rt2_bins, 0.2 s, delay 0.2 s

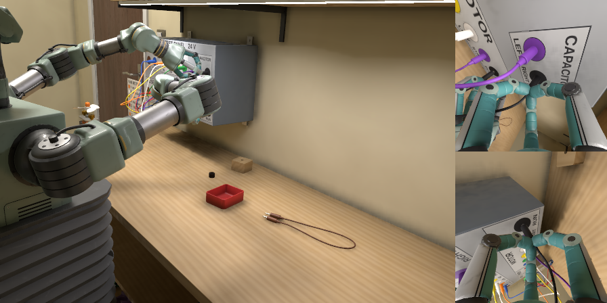R 726 39 223, 87 15 -46, -45 60 -66, 1, tips 0 -5 130, 9 5 133, -9 5 133. L 737 50 362, 76 -44 -49, 61 19 77, 1, tips 0 5 129, 9 -5 132, -9 -5 133. Base. Camera -334 -864 533, 77 56 -31, 60 -80 5

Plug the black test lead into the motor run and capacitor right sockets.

0 128 128 128 128 128 128 255 128 128 128 128 128 128 128 128 128 129 128 128 128 128 128 255 128 128 128 128 128 128 128 128 128 128 128 128
